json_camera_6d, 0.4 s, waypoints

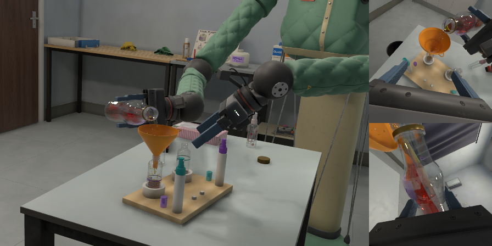R -166 -28 1096, -86 8 -50, -4 -99 -10, 58. L 37 28 987, -77 59 24, 12 -24 96, 110. Base. Camera 449, 9 -96 -25
{"right": {"position": [-0.166, -0.028, 1.096], "rotation": [0.510, 0.064, -0.858, -0.039, -0.994, -0.098], "gripper": 0.058}, "left": {"position": [0.037, 0.028, 0.987], "rotation": [-0.626, -0.771, -0.117, 0.116, -0.241, 0.964], "gripper": 0.110}, "base": [0.000, 0.000, 0.000]}

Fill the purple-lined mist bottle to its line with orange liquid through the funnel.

{"right": {"position": [-0.166, -0.029, 1.096], "rotation": [0.510, 0.064, -0.858, -0.039, -0.994, -0.098], "gripper": 0.054}, "left": {"position": [0.037, 0.028, 0.987], "rotation": [-0.626, -0.771, -0.117, 0.116, -0.241, 0.964], "gripper": 0.110}, "base": [0.000, 0.000, 0.000]}
